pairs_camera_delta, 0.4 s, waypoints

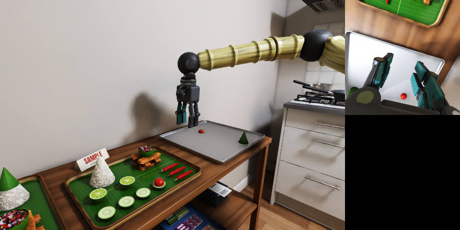R 61 26 794, 0 96 26, -69 -19 70, 52. Camera 1195, 0 -97 -26

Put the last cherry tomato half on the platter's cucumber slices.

position x=+74 y=-19 z=+139 rotation rx=+0.3 ry=+0.1 rz=-0.2 grip=+1
